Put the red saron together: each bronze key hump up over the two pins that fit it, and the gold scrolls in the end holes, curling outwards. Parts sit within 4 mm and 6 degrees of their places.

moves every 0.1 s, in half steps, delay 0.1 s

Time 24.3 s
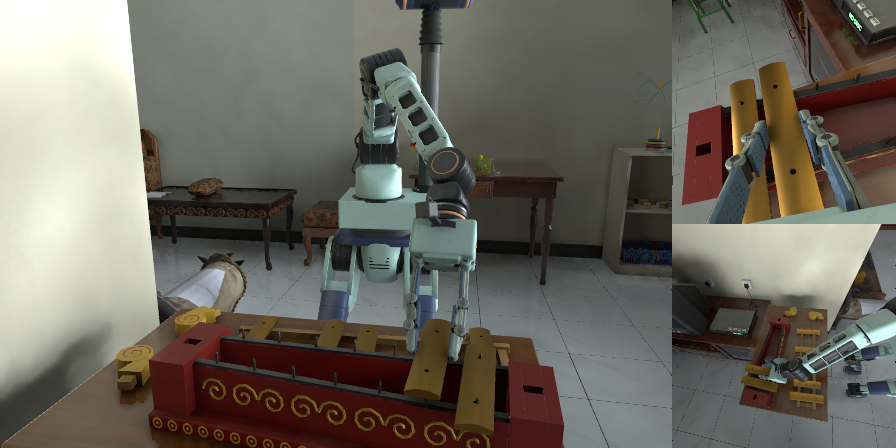C513 R531580413480574436405500530042e525486533

hold
hold
R498496500
hold
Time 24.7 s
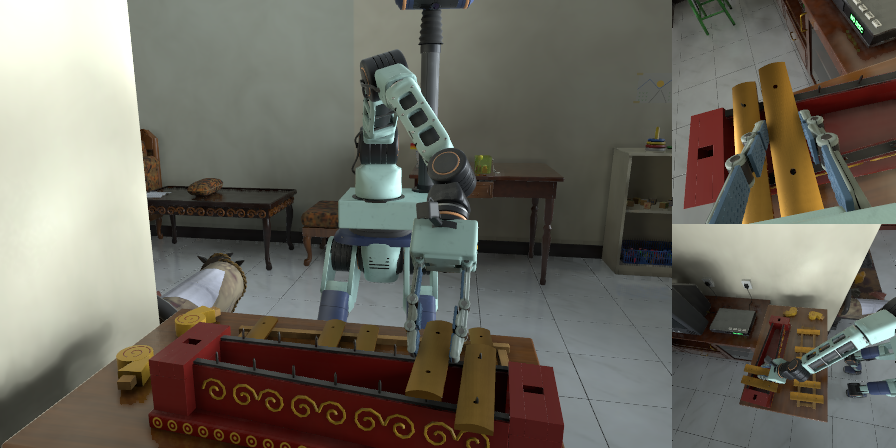C513 R531580413480573435405500530042e525487533

R500502502
R498512502498500502500
R498520502
R500520502
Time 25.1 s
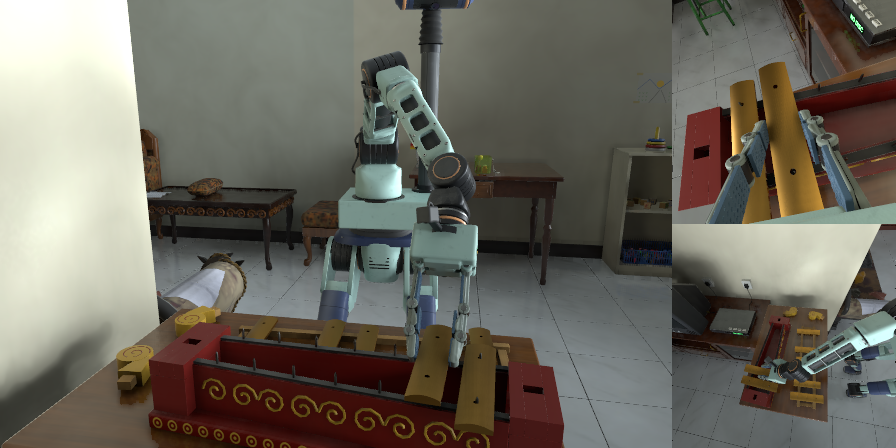C513 R531583413479573435405499530042e526488532

R500518502
R500520502
R502518502
hold
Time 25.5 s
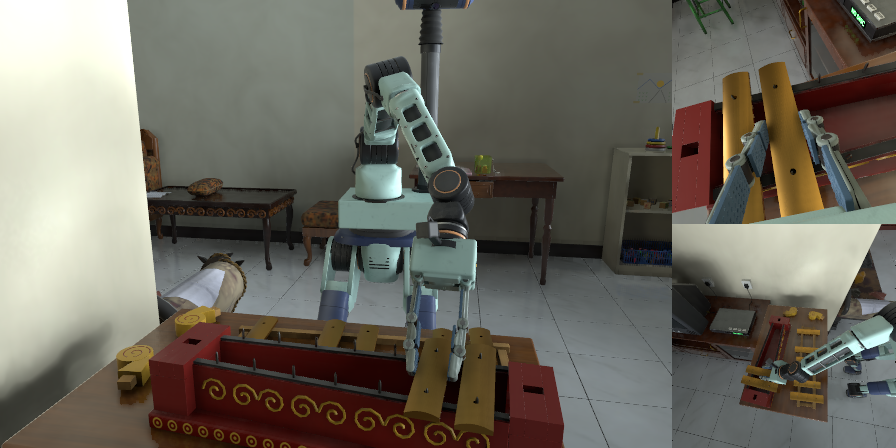C513 R531588413479573435405499530042e527491531

R500500502
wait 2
R500502500500500500510
R500502500500500500505
hold
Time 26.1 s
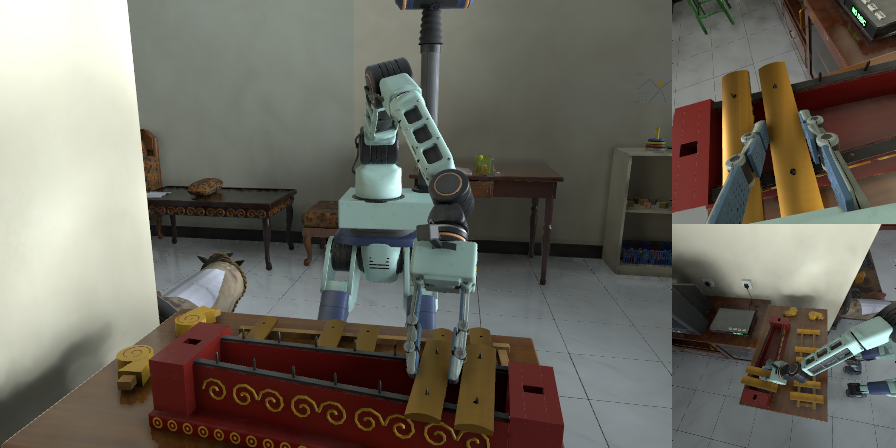C513 R531588413479573434405499530045e527491531

hold
hold
hold
R505478518
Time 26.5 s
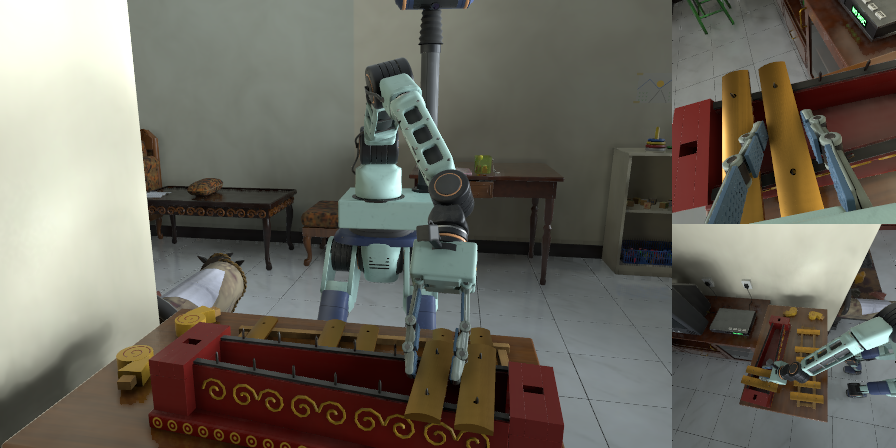C513 R531589413479573434405499530047e528491531

R512454538
R524446555
R535462569502498500500
R548484580502496500500
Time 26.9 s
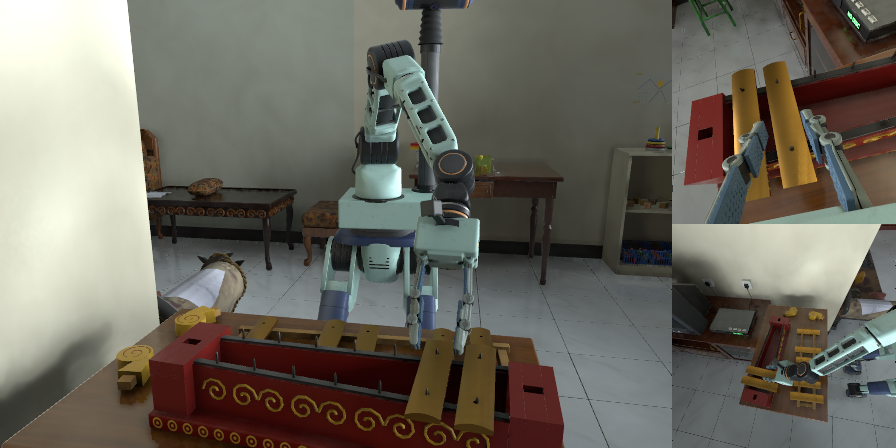C513 R534580422479572434404500530047e529482536

R550500588500496500500
R554516588502494500500
R552522588502494500500
R550530588502496500500
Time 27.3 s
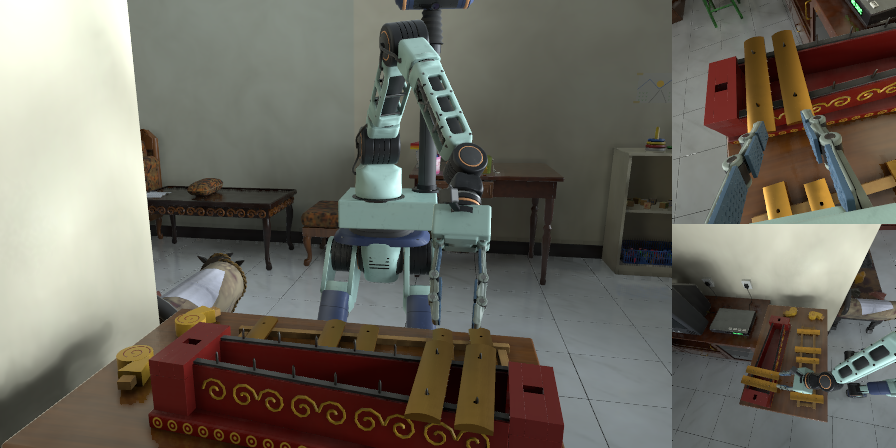C513 R545581441482573433403500526047e536470546

R552536586502496500500
R550542584502496500500
R548542580502494500500
R546544578
